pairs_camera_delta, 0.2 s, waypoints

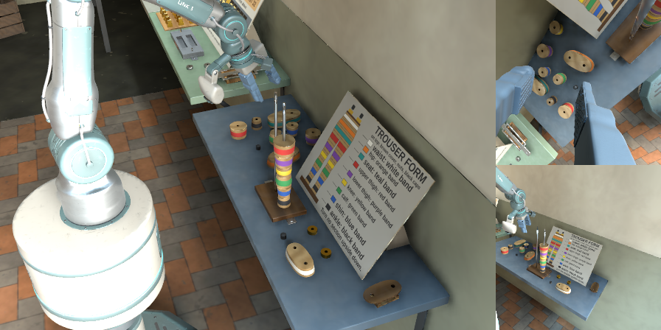R 29 -187 1513, 31 59 75, -69 68 -24, 53. Base. Camera 1041, -4 -80 -60

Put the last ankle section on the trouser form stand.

position x=+4 y=+11 z=+64 rotation rx=-6.9 ry=-0.9 rz=-5.8 grip=-3 | base forward=+0 left=+0 turn_left=+0.0
